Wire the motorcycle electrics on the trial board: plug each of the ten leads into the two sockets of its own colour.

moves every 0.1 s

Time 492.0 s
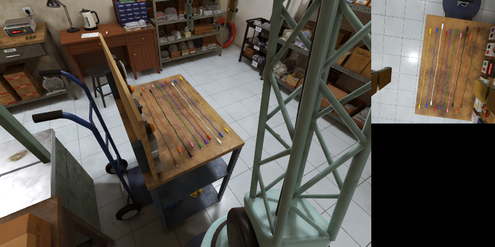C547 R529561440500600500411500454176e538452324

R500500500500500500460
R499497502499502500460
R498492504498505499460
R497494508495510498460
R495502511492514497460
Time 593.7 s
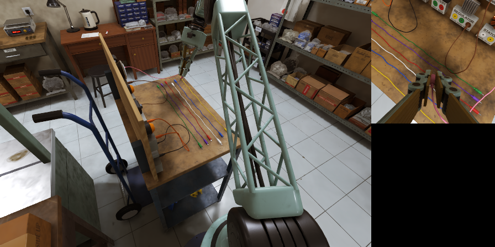C547 R497640488467586461417494556010e533535408

R461510542502520503500
R457514539501520505500
R452516533500520508500
R448516527499519510500
R445517517498515511500
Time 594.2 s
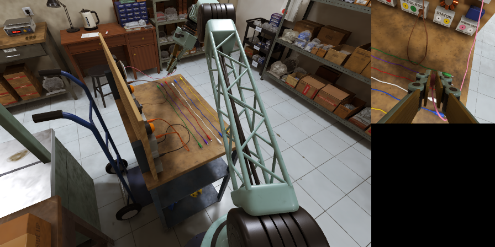C547 R478645505453584472438491578010e528552414

R443516507497512512500
R442517496495507514500
R443517489494503515500
R444519483494501515500
R446520478493501515500
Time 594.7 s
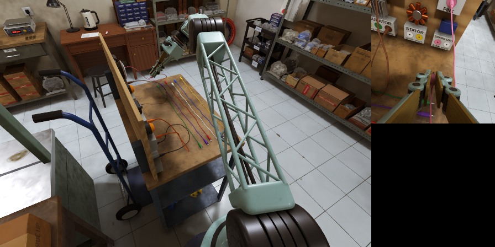C547 R450653506434570473451487586010e521563416

R449520476493501514500
R451522476494500512500
R456519477495500510500
R464517480497500507500
R473513485498500504500
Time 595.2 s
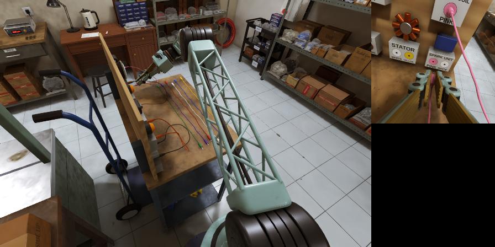C547 R425663494421552467455486588010e513570416

R480510489499500502500
R490505494
hold
hold
hold
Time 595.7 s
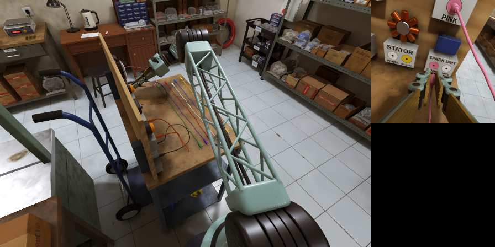C547 R420665491420550467455486588010e510571416

hold
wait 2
R497498497
R493496495
R491496494
R492499495
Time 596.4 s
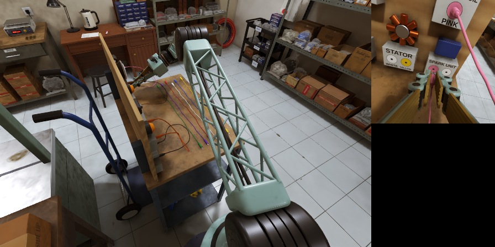C547 R417664490420550467455486588010e509569415

R493501496
R494501497
R495500497
R496500498
R496500498
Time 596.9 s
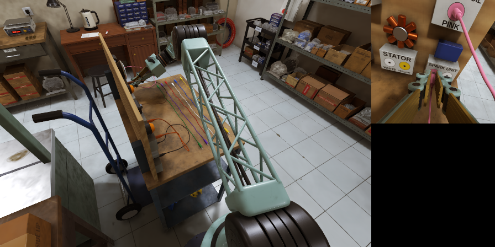C547 R415664488420550467455486588010e507567414

R496500498
R496500498499500501500
hold
hold
hold
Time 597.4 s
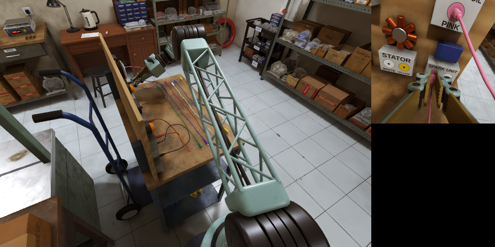C547 R414664488420550467455487588010e506568414

R496500498
R493500496
R490500495500499501500
R489501495
R490501495
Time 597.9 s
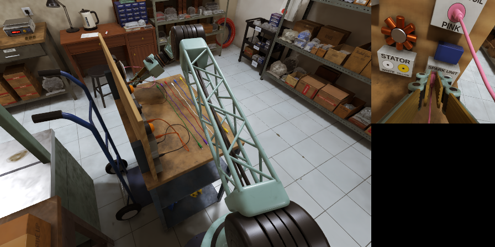C547 R412665487420550466454486588010e505567414

hold
R494500496499500502500
hold
hold
R496500498499500501500
R498500499500500500500
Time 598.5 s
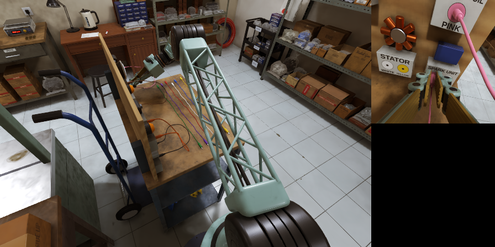C547 R412665487420550467455486588010e505567414

R500499499
R500499499
R500499499
hold
hold
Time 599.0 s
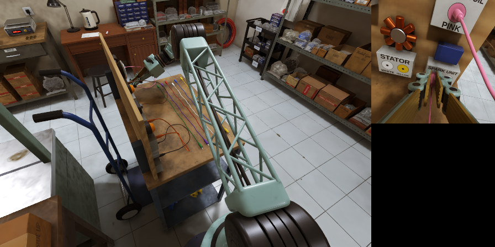C547 R412664487420550467455486588010e505567414

R500499500500499500513
hold
hold
hold
R505497502
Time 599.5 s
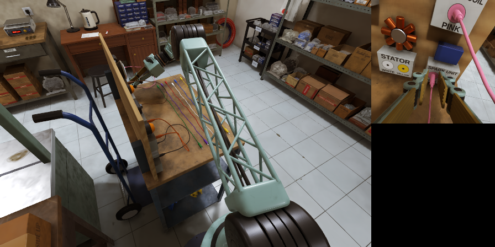C547 R412664487420550467455486588024e505567414

R515491507
R527482514500500499500
R537475519501500497500
R542471521502500496500
R544471521503500495500
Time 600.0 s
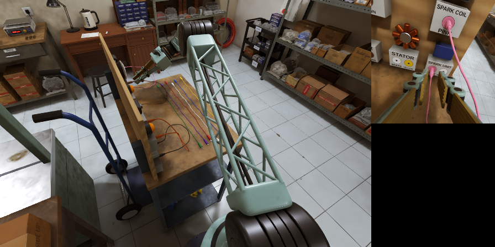C547 R424656493421553467454487588024e514564415

R545472522503500495500
R545472521502500495500
R546473519502500494500
R548475516503499494500
R550480508503499495500
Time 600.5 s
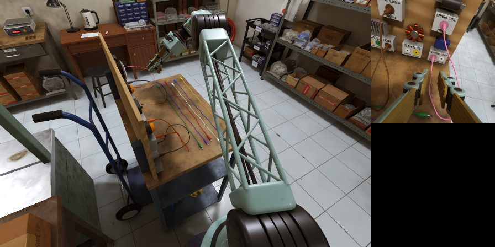C547 R451640504427562471453486587024e526559416

R552488498502500495500
R551496485502500495500
R548501474502499495500
R545506465502499495500
R541509460501499495500
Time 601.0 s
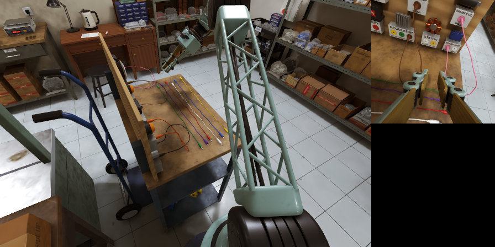C547 R476639496431568474453485587024e538536409

R539509458
R538511458500497496500
R538510457499496496500
R537510456498495495500
R536511456498493494500
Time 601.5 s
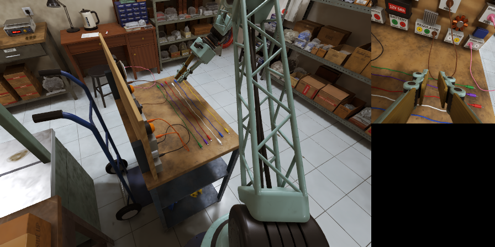C547 R494643477433570475452486587024e549517399

R536511456498492495500
R535511456497492495500
R536511456496492496500
R534511455496491496500
R535511455496491497500
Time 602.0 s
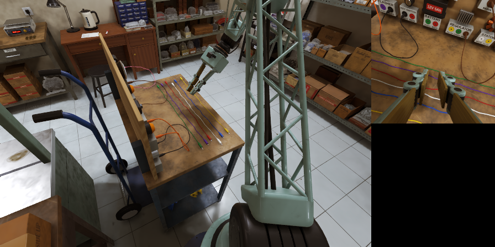C547 R512649454440573467443490582024e556509393

R534511454496491497500
R533512454496491498500
R532512454496491498500
R532512453495492498500
R530511452495492497500
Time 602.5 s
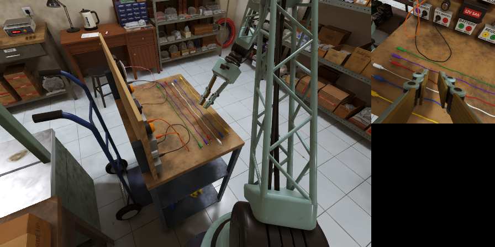C547 R530655430446572457433495574024e565505389

R527511451496492497500
R522510454497493498500
R518510459497495498500
R512508467
R507505476
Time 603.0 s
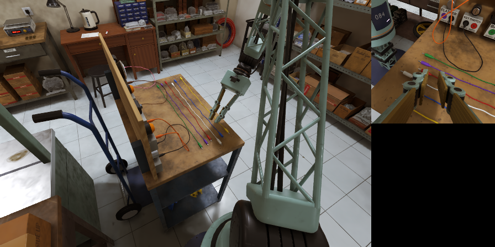C547 R542660407451571449427499569024e570501386

R503503486499498499500
R501502494
hold
R500500500
hold
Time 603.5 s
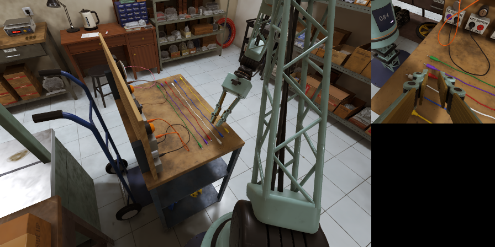C547 R543661402452571448426500567024e570501385

R498500499499497500500
R496501498499493501500
R492503497498489502500
R491503495497486502500
R490504495497484502500
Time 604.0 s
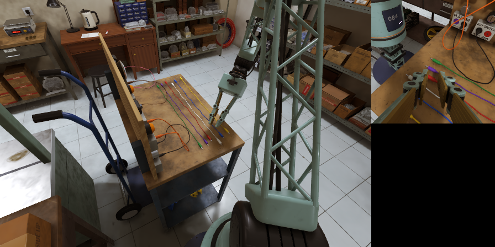C547 R541662400459569440418500557024e565504389

R490503495497484501500
R490503495496484501500
R491503495496484501500
R492504495496484502500
R492503495496484501500
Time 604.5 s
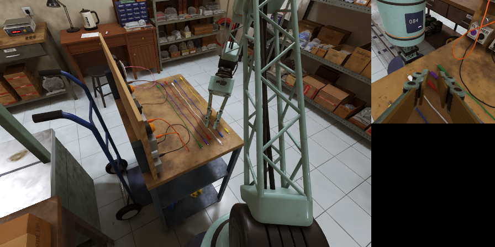C547 R536663398474564428406500534024e552511395

R491503495496483501500
R491504495496483500500
R491504495497484500500
R491503494497484500500
R491504494496484500500
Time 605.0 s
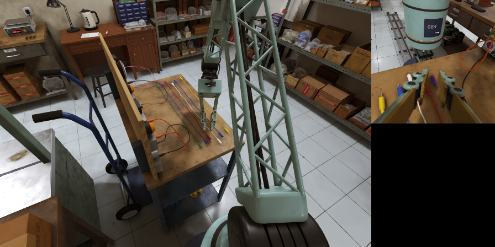C547 R532665396496559420400500505024e537517398

R491505495496484500500
R492504494496484499500
R491503493497483499500
R491505493497483499500
R491506493496483499500
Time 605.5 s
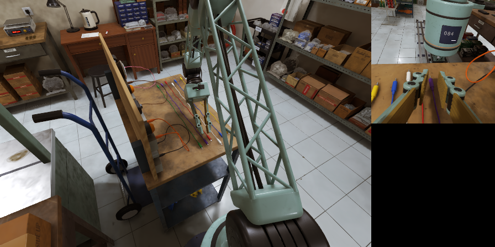C547 R527667392522554419404500473024e519522399

R490507491497485499500
R488508489497486499500
R487511485498489499500
R487517482499494499500
R490519483
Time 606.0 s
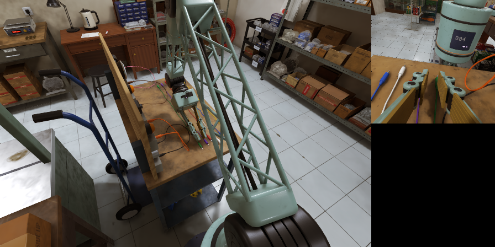C547 R521673385540549423411500453024e503527398

R494516489
R498511495
hold
hold
hold
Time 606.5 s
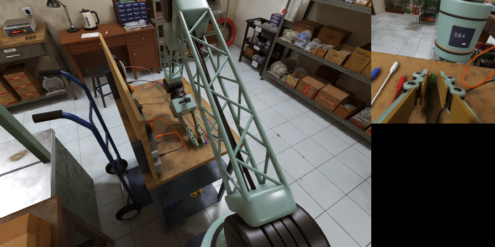C547 R519677382540549423411500454024e500529399

R500500500500500500476
hold
hold
hold
hold
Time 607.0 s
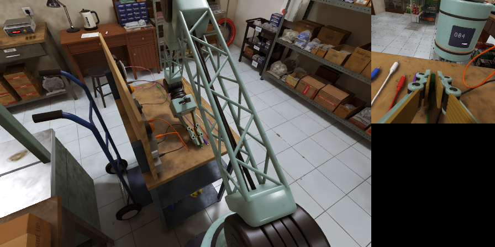C547 R519677382540549423411500454011e500529399

hold
hold
hold
R506491504
R514480508500502500500
R526472514501506501500
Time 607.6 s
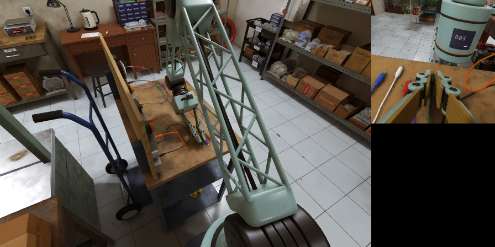C547 R522674384540549423411500454010e503527398

R534471519500510500500
R538471522499514500500
R536470523498515499500
R524464522499516499500
R506459520499517499500
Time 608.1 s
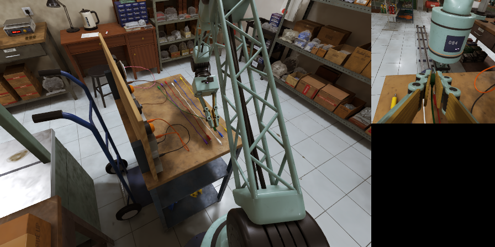C547 R539655396517551415402500480010e529518398

R487457516499517499500
R473462512498518499500
R465468513498519500500
R464473517498520501500
R466480526498521501500
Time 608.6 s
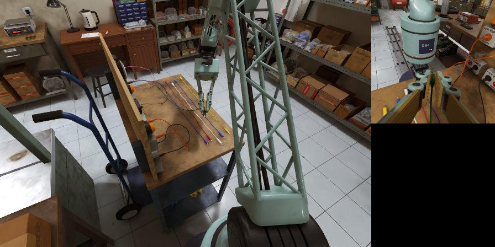C547 R525638404491551414401501511010e536510394

R469487533498521501500
R473495538498521502500
R475500539499521502500
R471506534500522502500
R465511525500521501500
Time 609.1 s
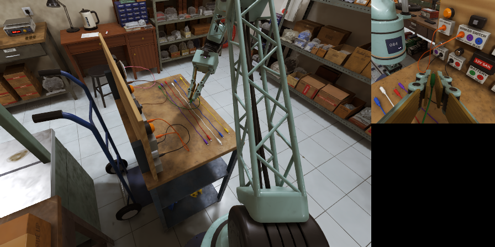C547 R512636421465550420409501541010e542517399

R460518509500521501500
R457524496501521501500
R457526485501522500500
R458527481502522500500
R458528478502520499500
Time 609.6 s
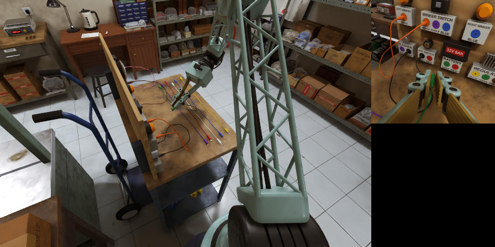C547 R491647419440548437428501569010e543515398

R458528477502519499500
R459527476501517499500
R461526477501516499500
R465523479501513499500
R471519482500509499500
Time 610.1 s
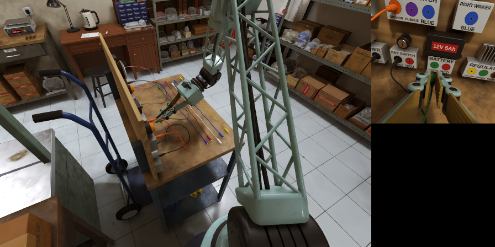C547 R469661407424549458452500588010e537511395

R479515487
R484511491500501499500
R491506495
hold
hold
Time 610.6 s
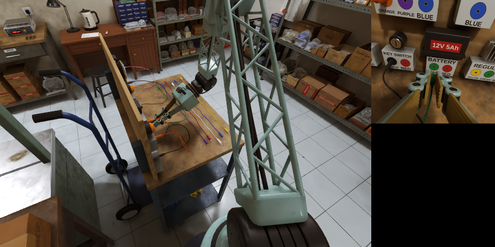C547 R464665404423550460454501589010e532512396

hold
hold
R496501498
R492501496
R491501495
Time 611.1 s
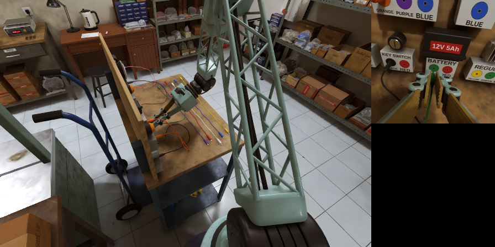C547 R462665403423550460454501589010e531513396

R492500496
R493500497
R494500497
R495500497
R496500498
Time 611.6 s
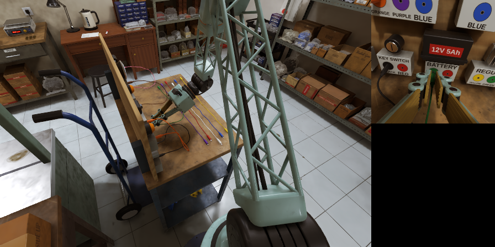C547 R459665401423550460454501589010e529512395

R496500498
R496500498500500501500
hold
hold
hold
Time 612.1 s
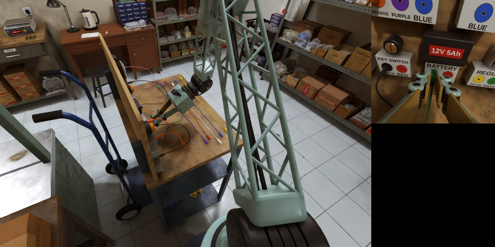C547 R458665401423550460454500589010e528512395

R495500498
R492501496
R490501495499500501500
R490501495
R492501496
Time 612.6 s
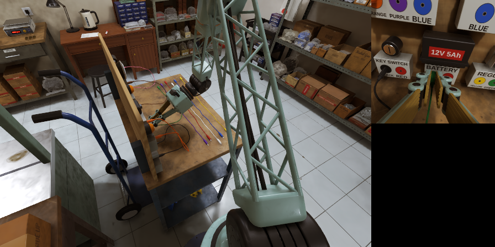C547 R456665400423550460454501589010e526512394

hold
hold
R496501498
R498500499500500501500
R500500500
R500500500
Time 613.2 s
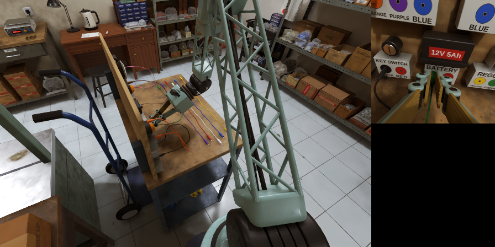C547 R457665400423550461455500589010e527511394

R500500500
R500500500
hold
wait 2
R501500500500500500514
hold
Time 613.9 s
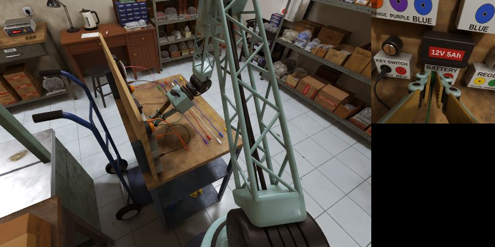C547 R457665400423549460455500589010e527512395

hold
hold
R501499501
R511495506500499499500
R523490512501500498500
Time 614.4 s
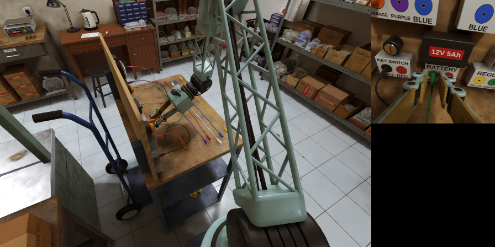C547 R458665400423550460455500589024e528511395

R536484519502500496500
R543481522502500495500
R547481525503499493500
R548482526504499493500
R548483527504500492500
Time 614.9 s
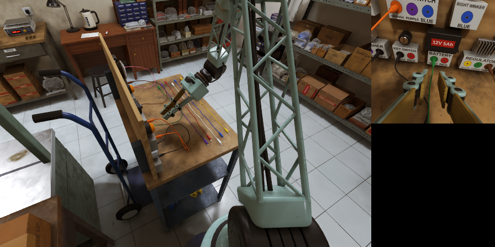C547 R480656412428558463454500589024e542502389

R549484528504500492500
R548485530503499492500
R544485534503499493500
R530486542503500494500
R515487549502500495500
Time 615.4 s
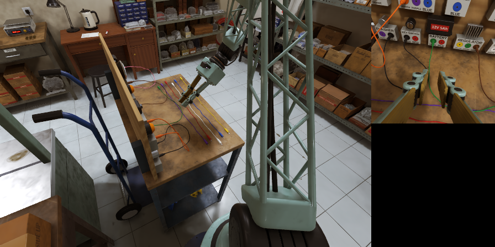C547 R502648429435568467455500589024e552497385

R499493554501500496500
R489499556501501498500
R484504557502503498500
R483506557503505498500
R483507557503506499500
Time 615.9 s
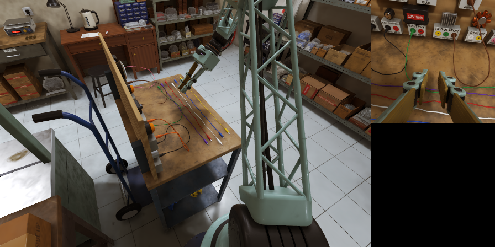C547 R499646457439572468456502590024e548509394

R483508557503506500500
R484510557502507501500
R485510557502508501500
R485512557502508502500
R484513556502508503500
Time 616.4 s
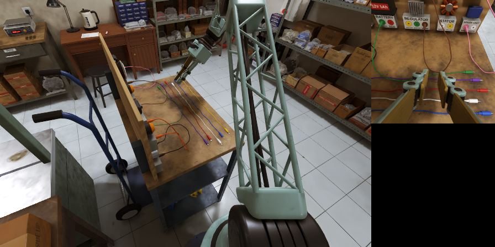C547 R492651486437573474464503593024e545530406

R484516556502507503500
R485517553502507503500
R486518547502506503500
R488518539502505503500
R491516528
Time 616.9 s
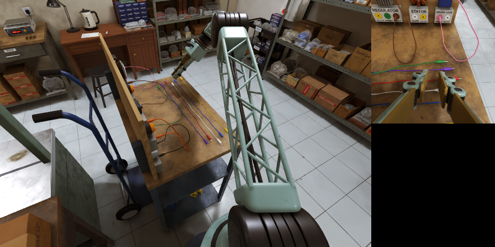C547 R486658509435572478471503596024e542561417

R493512519501503503500
R496506510
hold
hold
R500500501
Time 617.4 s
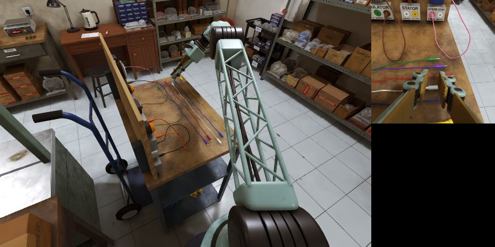C547 R484662516432571480473501596024e542570419

hold
R499501500
R497501498500504501500
R494501497500509502500
R493501494500513503500
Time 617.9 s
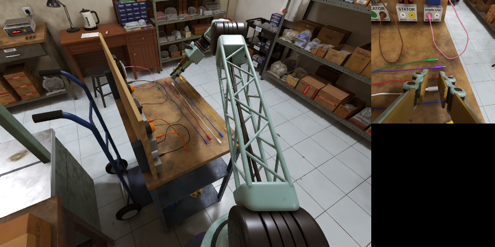C547 R483663515430569484479501598024e543564418

R493501494500516503500
R493502493500517503500
R493502493500517502500
R492502493501516502500
R492502493501516502500
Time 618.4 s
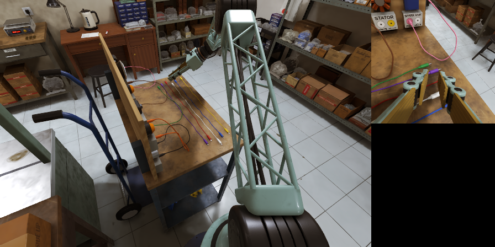C547 R479664512423564506508500600024e544541411

R493502494500516502500
R493502494500517502500
R492502494500516502500
R492503493501516502500
R493504495501516502500
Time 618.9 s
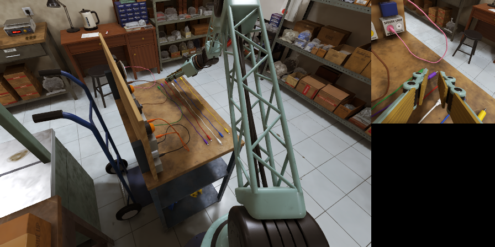C547 R475665509425560530537500593024e540527405

R492503494501516502500
R491503494501516502500
R491504494501517502500
R490504495502517502500
R490505495502517502500
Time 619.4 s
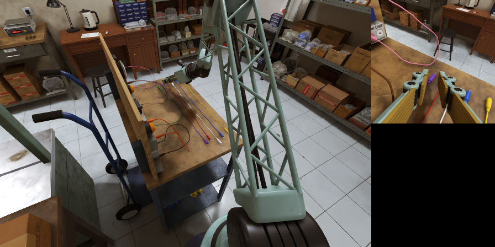C547 R470667506435555552563501578024e531520400

R490505495502517502500
R489505495502517502500
R487505495503516501500
R485508495503515501500
R481514495502510501500
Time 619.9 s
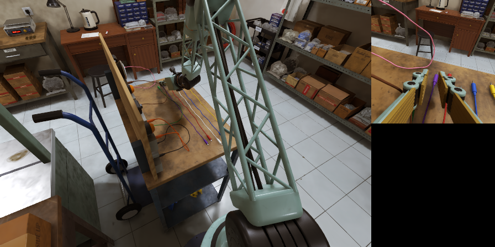C547 R465670503448551569580501560024e516519397

R478519496
R483519499
R490514500
R496507501
hold
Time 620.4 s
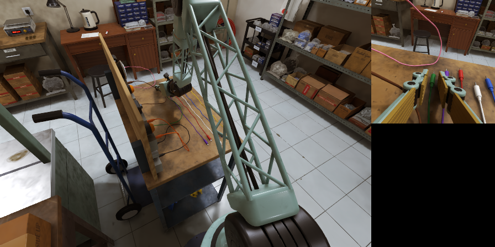C547 R458677502453549573584500554024e508526399

hold
R499502500499500500476
hold
hold
hold
